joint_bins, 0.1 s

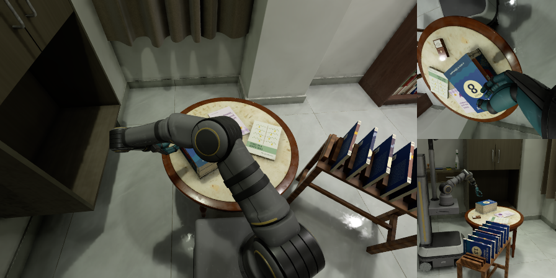R joints -26 60 42 75 -75 93 -46, 455 242 644, 59 -80 -12, -10 8 -99, 13, tips 13 29 103, 20 55 104, 5 53 105. Torso joints 271. Base. Camera 13 156 1234, 60 -3 -80, -5 -100 0

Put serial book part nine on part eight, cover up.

141 126 131 127 141 128 119 56 128 128 128 128 128 128 128 128 128 128 128 128 128
